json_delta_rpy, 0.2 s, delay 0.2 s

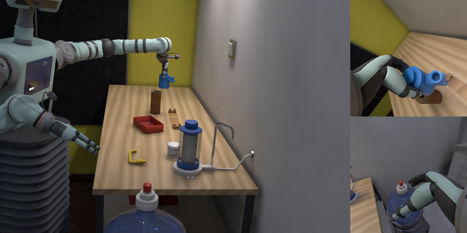R 446 -333 209, 44 63 -64, 82 -58 0, 81, tips 12 -7 104, 18 87 105, 3 87 105. L 451 685 213, 0 0 -100, 15 -99 0, 50, tips 13 -6 104, 18 -69 106, 3 -67 106. Base. Camera 862 -1295 640, -16 94 -31, 98 19 7

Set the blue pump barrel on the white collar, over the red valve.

{"left": {"grip": 0.43}, "base": {"forward": 22.2, "left": -56.2, "turn_left": 1.3}}
